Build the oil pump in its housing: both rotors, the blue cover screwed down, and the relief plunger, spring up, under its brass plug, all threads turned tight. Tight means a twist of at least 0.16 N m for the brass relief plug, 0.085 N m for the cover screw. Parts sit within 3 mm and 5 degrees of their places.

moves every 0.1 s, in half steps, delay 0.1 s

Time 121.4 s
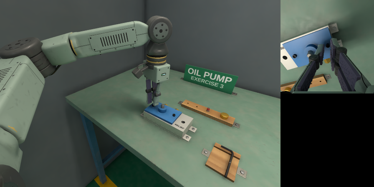C532 R513574358500600500440500580013e425527340

R498500502500406500500
R500502500500406500500
R500500500500406500500
R500500502500406500500
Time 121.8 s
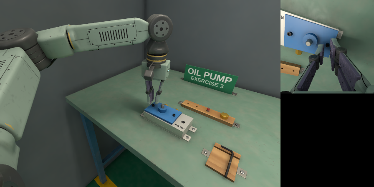C532 R513574358500600500402500522013e425523339

R500500502500406500500
R500500502500404498500e497490496
R500500500500404498500
R500500500500408500500
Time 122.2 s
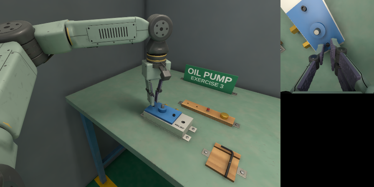C532 R513574359500600500411500454013e425519338

R500500500500418500500
R500502502500438500500
R498512502500456500500
R500522500500472500500
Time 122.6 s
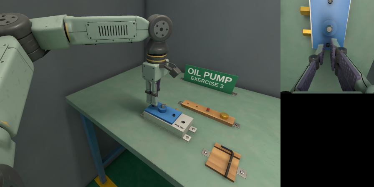C532 R513575359500600500443500417013e425516337

R500520500500482500500
R500512500500490500500
R500506500
hold
